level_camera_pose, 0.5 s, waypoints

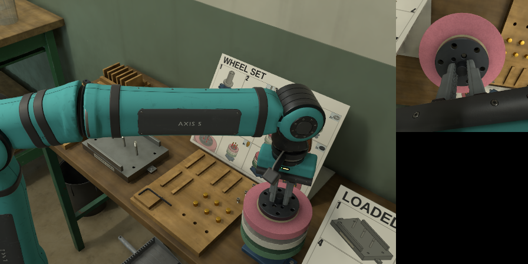R 176 633 568, 0 100 0, -94 0 33, 17. Base. Camera 1644, 0 62 78, 100 0 0
R544658392500600500406500533017 B500500500

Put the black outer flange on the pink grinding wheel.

R544659392500600500406500533000
